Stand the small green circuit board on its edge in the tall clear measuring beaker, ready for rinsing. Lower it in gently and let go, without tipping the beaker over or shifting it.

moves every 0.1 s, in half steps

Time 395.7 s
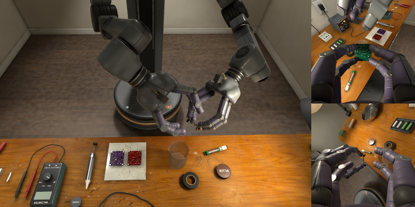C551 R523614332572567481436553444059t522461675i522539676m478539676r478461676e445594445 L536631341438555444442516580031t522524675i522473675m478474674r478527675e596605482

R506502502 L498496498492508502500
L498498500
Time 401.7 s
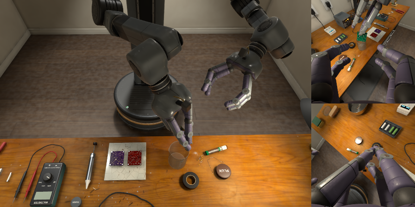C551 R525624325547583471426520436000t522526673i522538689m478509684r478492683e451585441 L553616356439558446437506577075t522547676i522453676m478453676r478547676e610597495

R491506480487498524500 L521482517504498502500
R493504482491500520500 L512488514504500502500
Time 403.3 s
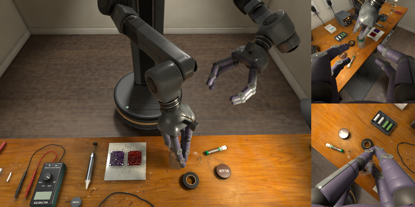C551 R524643319530589466425500434000t522526673i522538689m478509684r478492683e461575440 L556613359439559447436503577075t522547676i522453676m478453676r478547676e612595497

R500526502
R500518502
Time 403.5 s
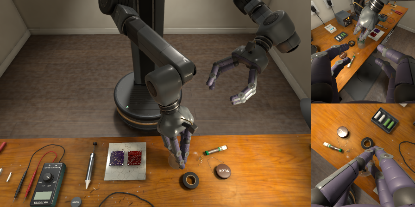C551 R524646319530589466425500434000t522526673i522538689m478509684r478492683e461575440 L556613359439559447436503577075t522547676i522453676m478453676r478547676e612595497

R500510500
hold
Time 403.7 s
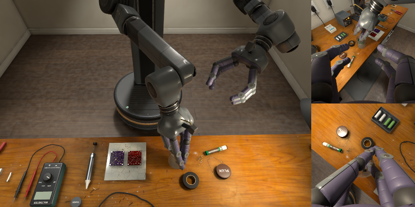C551 R524647319530589466425500434000t522526673i522538689m478509684r478492683e462574440 L556613359439559447436503577075t522547676i522453676m478453676r478547676e612595497

R500506500
hold
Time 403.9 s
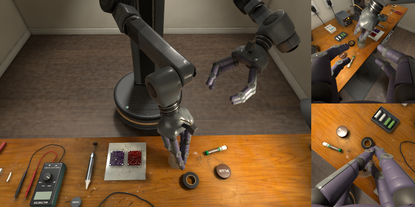C551 R524647319530589466425500434000t522526673i522538689m478509684r478493683e462573440 L556613359439559447436503577075t522547676i522453676m478453676r478547676e612595497

hold
Rt500518487m500501502r500495504
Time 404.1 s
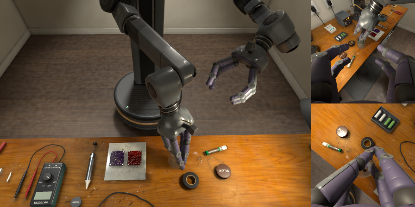C551 R524647319530589466425500434000t522526673i522538689m478509684r478493683e463573440 L556613359439559447436503577075t522547676i522453676m478453676r478547676e612595497

Rt500519486i500475498m500503503r500488505
Rt500517486i500476498m500500502r500492504
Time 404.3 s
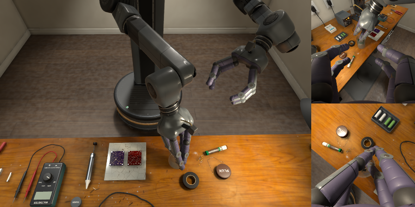C551 R524648319530589466425500434000t522526673i522538689m478510686r478488686e463573440 L556613359439559447436503577075t522547676i522453676m478453676r478547676e612595497

R500500500t500518485i500477498m500498500r500501501
R500492500t500518484i500475498m500501501r500503500e486510498
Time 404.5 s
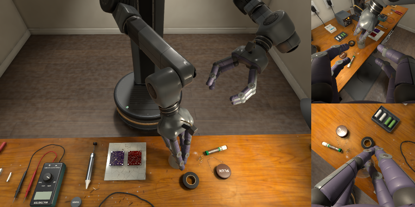C551 R524648319530589466425500434000t522526673i522538689m478510686r478485688e463573440 L556613359439559447436503577075t522547676i522453676m478453676r478547676e612595497

R500482500t500518483i500481499r500505499e482512499
R498470500t500518484i500477498m500501500r500502499
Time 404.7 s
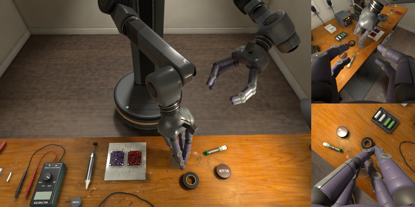C551 R524646319530589466425500434000t522525673i522538690m478512687r478488687e460575440 L556613359439559447436503577075t522547676i522453676m478453676r478547676e612595497

R498458502t500518483
R496440504t500523479i500478498m500499499
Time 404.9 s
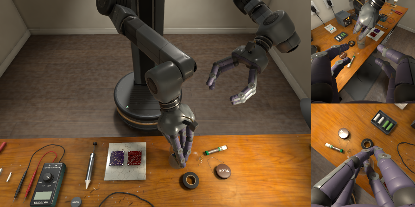C551 R524642319530589466425500434000t522524673i522536690m478507686r478490687e458577440 L556613359439559447436503577075t522547676i522453676m478453676r478547676e612595497

R492424510t500518483i500480498m500502500
R483420521498500498500t500521480m500504501
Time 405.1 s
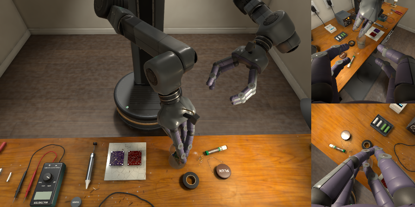C551 R523633320530589466425500434000t522525672i522537689m478505686r478488687e455579440 L556613359439559447436503577075t522547676i522453676m478453676r478547676e612595497

R471428533498500498500t500517483i500480499
R463432541498500498500t500521479i500481499
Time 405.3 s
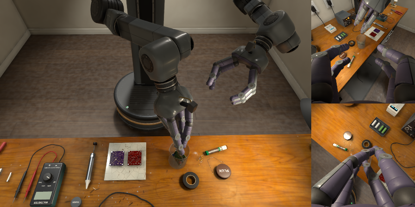C551 R521627323531588465425500434000t522525671i522537689m478506686r478488687e450586441 L556613359439559447436503577075t522547676i522453676m478453676r478547676e612595497

R461438543496500496500t500518481i500485499m500506501
R465450539t500518482i500480499m500505501
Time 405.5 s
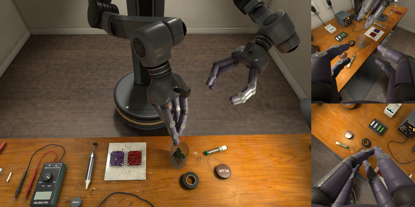C551 R516618328532587463424500435000t522524670i522538690m478507686r478488687e444592444 L556613359439559447436503577075t522547676i522453676m478453676r478547676e612595497

R473462531500500498500t500518482i500481499m500507501
R486480516t500518483i500489500
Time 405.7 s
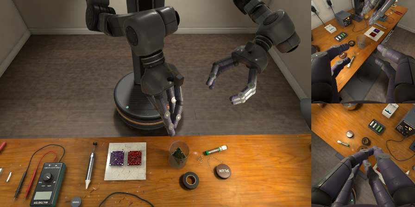C551 R513613332533586462424500435000t522523670i522536690m478508686r478489687e441595445 L556613359439559447436503577075t522547676i522453676m478453676r478547676e612595497

Rt500517484i500483499m500505501
Rt500518483i500490500m500506501
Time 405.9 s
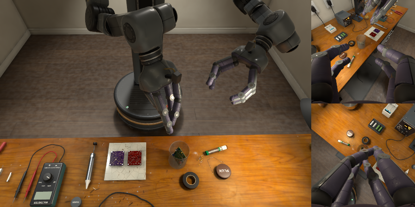C551 R512613333533587462424500435000t522523670i522537690m478508686r478489687e441595445 L556613359439559447436503577075t522547676i522453676m478453676r478547676e612595497

Rt500517484i500482499
Rt500518483i500490500m500504501
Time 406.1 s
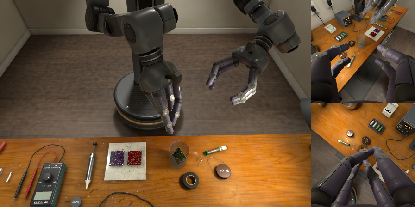C551 R512613332533587463424500435000t522523670i522536690m478508686r478489687e441595445 L556613359439559447436503577075t522547676i522453676m478453676r478547676e612595497

Rt500518484i500482499m500506501
R500498500t500519483i500490500m500505501
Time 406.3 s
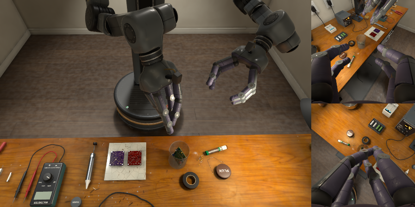C551 R512613333533587463424500435000t522522670i522536690m478510687r478489687e441595445 L556613359439559447436503577075t522547676i522453676m478453676r478547676e612595497

Rt500518484i500482499m500505501
Ri500489500m500504501
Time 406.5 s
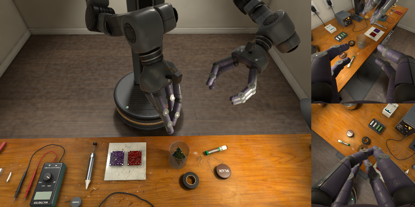C551 R512613332533587463424500435000t522522670i522536690m478512687r478489687e441595445 L556613359439559447436503577075t522547676i522453676m478453676r478547676e612595497

Rt500519483i500482499m500505501
Rt500518484
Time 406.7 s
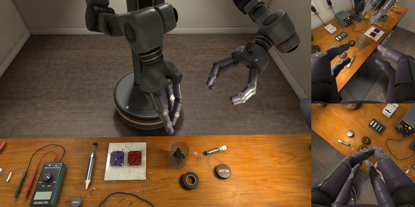C551 R512613332533587463424500435000t522523669i522536690m478514688r478489687e441595445 L556613359439559447436503577075t522547676i522453676m478453676r478547676e612595497

hold
Rt500518484
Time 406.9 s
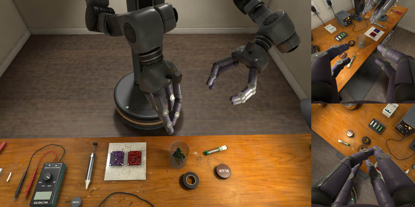C551 R512613332533587463424500435000t522523669i522536690m478515688r478489687e441595445 L556613359439559447436503577075t522547676i522453676m478453676r478547676e612595497

Rt500517484
hold
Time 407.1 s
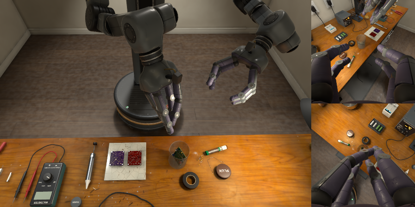C551 R512613332533587463424500435000t522523669i522536690m478515688r478489687e441595445 L556613359439559447436503577075t522547676i522453676m478453676r478547676e612595497

Rt500518484
Rt500517485
Rt500517484
Rt500518484
Rt500517485
Rt500517484
Rt500518484
Rt500517484
hold
Rt500518484
Rt500517485
Rt500517484
Rt500518484
Rt500517485
Rt500517484
Rt500518484
Rt500517485
Rt500517484
Rt500518484
Rt500517485
Rt500517484
Rt500518484
Rt500517485
Rt500517484
Rt500518484
Rt500517485
Rt500517484
Rt500518484
Rt500517485
Rt500518484
Rt500517484
Rt500518484
Rt500517484
Rt500518484
Rt500517484
Rt500518484
Rt500517484
Rt500518484
Rt500517484
Rt500518484
Rt500517484
Rt500518484
Rt500517484
Rt500518484
Rt500517484
Rt500518484
Rt500517484
Rt500518484
Rt500517484
Rt500518484
Rt500517484
Rt500518484
Rt500517484
Rt500518484
Rt500517485
Rt500518484
Rt500517484
Rt500518484
Rt500517485
Rt500518484
Rt500517484
Rt500518484
Rt500517485
Rt500518484
Rt500517484
Rt500518484
Rt500517485
Rt500518484
Rt500517484
Rt500518484
Rt500517485
Rt500518484
Rt500517485
Rt500518484
Rt500517485
Rt500518484
Rt500517485
Rt500518484
Rt500517485
Rt500518484
Rt500517485
Rt500518484
Rt500517485
Rt500518484
Rt500517485
Rt500518484
Rt500517485
Rt500518484
Rt500517485
Rt500518484
Rt500517485
Rt500518484
Rt500517485
Rt500518484
Rt500517485
Rt500518484
Rt500517485
Rt500518484
Rt500517485
Rt500518484
Rt500517485
Rt500518484
Rt500517485
Rt500518484
Rt500517485
Rt500518484
Rt500517485
Rt500518484
Rt500517485
Rt500518484
Rt500517485
Rt500518484
Rt500517485
Rt500518484
Rt500517485
Rt500518484
Rt500517485
Rt500518484
Rt500517485
Rt500518484
Rt500517485
Rt500518484
Rt500517485
Rt500518484
Rt500517485
Rt500518484
Rt500517485
Rt500518484
Rt500517485
Rt500518484
Rt500517485
Rt500518484
Rt500517485
Rt500518484
Rt500517485
Rt500518484
Rt500517485
Rt500518484
Rt500517485
done
